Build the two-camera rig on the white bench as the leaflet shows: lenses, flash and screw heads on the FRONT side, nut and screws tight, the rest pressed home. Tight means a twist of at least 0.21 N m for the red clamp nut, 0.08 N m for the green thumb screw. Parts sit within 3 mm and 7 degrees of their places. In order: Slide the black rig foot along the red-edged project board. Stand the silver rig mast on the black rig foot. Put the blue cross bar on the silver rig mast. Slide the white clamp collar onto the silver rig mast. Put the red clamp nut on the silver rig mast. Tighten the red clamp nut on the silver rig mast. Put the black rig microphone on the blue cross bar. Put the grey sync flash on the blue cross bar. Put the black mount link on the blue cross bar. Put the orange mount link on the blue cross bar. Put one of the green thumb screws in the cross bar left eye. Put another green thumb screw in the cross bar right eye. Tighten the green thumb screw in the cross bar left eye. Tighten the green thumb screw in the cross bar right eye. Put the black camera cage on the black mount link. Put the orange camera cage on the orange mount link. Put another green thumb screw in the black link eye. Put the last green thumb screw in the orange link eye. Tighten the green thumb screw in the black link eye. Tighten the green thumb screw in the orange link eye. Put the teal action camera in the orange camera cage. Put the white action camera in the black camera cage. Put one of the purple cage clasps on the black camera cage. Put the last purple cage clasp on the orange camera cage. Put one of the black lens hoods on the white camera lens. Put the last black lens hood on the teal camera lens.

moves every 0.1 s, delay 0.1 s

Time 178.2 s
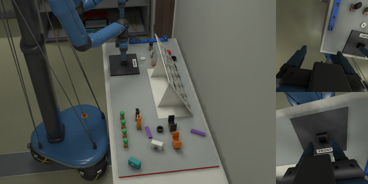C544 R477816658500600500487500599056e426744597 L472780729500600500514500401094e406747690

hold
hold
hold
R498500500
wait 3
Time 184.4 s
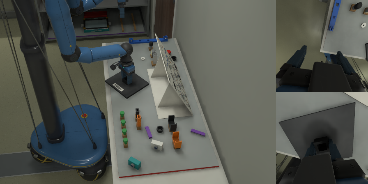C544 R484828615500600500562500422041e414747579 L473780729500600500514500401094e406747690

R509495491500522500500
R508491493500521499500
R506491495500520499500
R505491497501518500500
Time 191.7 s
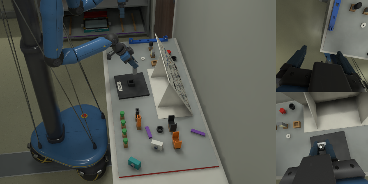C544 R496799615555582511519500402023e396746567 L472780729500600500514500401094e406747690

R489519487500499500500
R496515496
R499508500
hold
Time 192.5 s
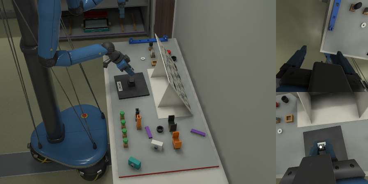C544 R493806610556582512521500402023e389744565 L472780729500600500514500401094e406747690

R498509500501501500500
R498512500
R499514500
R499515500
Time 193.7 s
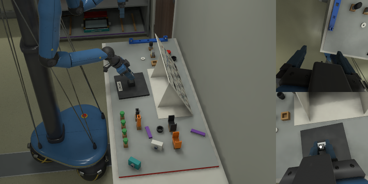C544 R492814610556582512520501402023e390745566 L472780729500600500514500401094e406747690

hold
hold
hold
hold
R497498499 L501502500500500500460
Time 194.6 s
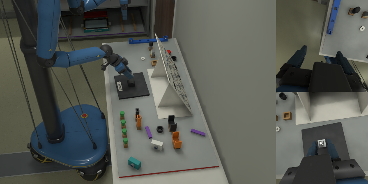C544 R489809609556582512520501402033e387743563 L479784728502600500514500401087e408746690

R486475489500505499500 L550536493501500492473
R495478482500510498500 L549537493501500492500
R506477468499516497500 L547538493501500492500
R515473456499519497500 L544539494501501493500
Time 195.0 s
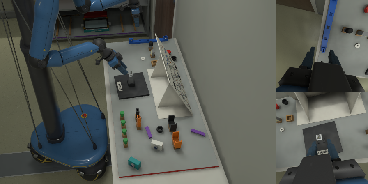C544 R483798604558581508512501401033e380740558 L500800725512599502514500401046e418744693

R517467451499519497500 L532535496501501495500
R515462450499518497500 L519527498500500496500
R513459451499517497500 L507515499
R511458450498516497500
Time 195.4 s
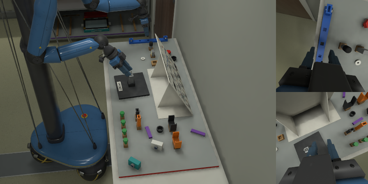C544 R490784584561579490484500401033e376740566 L515816724519598502513500401046e429740695

R508458450498514497500 L499499500
R507459450499513498500
R507461448499513498500 L499500500
R507462447499512498500
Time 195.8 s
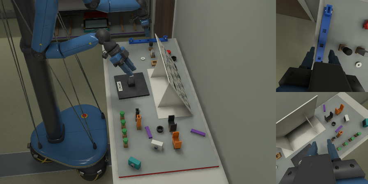C544 R494765562560576476463500407033e380742577 L516817723520598502513500401046e429740696

R506464445499511498500
R505466443498510498500
R504471441499509499500
R504477441499508499500
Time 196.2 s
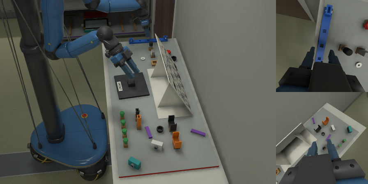C544 R497749539558574466449500414033e396746582 L516817724520598502513500401046e429740696

R503485448499505499500
R503492459
R501497476
hold
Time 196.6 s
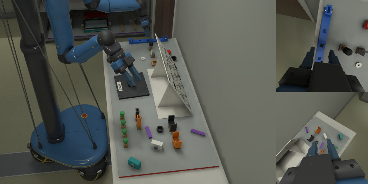C544 R499742517556573461442500418033e412747576 L516817723520598502513500401046e429740696

hold
hold
hold
hold
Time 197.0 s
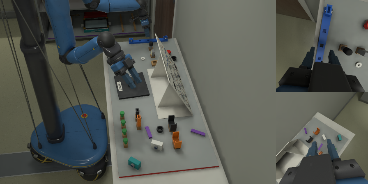C544 R499742515556573461442500418033e413747575 L516817724520598502513500401046e429740696

hold
R500501500
L498499500
hold
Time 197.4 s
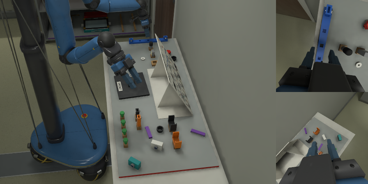C544 R499742515556573461442500418033e413747575 L516817723520598502513500401046e429740696

hold
L500510500501500500500
L502521501
L504524501
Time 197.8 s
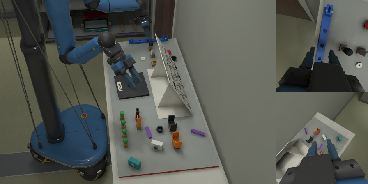C544 R499742515556573461442500418033e413747575 L516819724520598503513500401046e430740696

L504522500
L503519500
L501515500
L499507500
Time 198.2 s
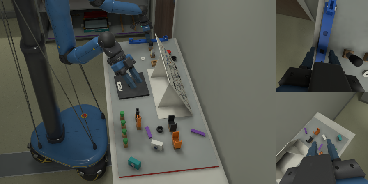C544 R499742515556573461442500418033e413747575 L518829724519598503513500401046e437736698

L498501499
R498500499
L498499500500500500472
hold
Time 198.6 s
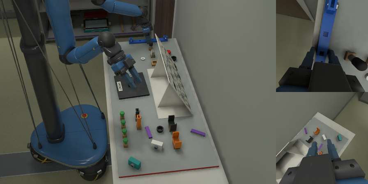C544 R499742515556573461442500418033e413747575 L518831724520598503513500401046e439735699

hold
hold
hold
hold
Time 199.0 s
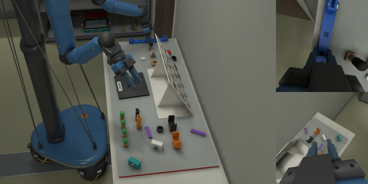C544 R499742515556573461442500418033e413747575 L518831724519598503513500401030e439735699

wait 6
L498498499
hold
hold
L496486497500495500500
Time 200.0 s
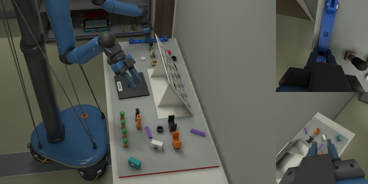C544 R499742515556573461442500418033e413747575 L518831724519598503513500401030e439735699

L492473493500490500500
L484468481500483500500
L478467470500476499500
L477469458500472499500
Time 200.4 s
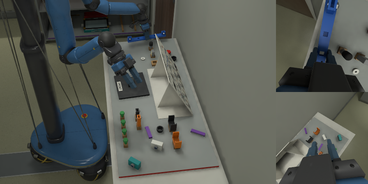C544 R499742515556573461442500418033e413747575 L514820718519598507533500406030e429740694

L479473448500469500500
L483478442499468501500
L487482439499468500500
L491486437500469500500
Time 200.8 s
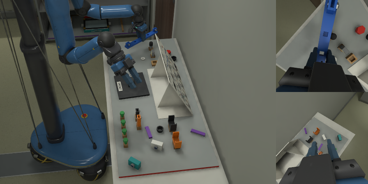C544 R499742515556573461442500418033e413747575 L506808696514598515572500431030e417745685

L493488436499471500500
L494489435499472500500
L495490434499473500500
L495491434499475500500
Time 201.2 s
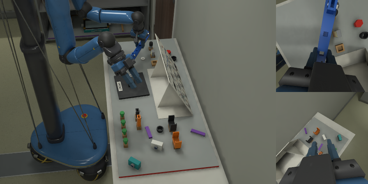C544 R499742515556573461442500418033e413747575 L503803668506598520595500469030e419744678

L494491434499476500500
L491491434499477500500
L489490435499479500500
L485489436499483500500
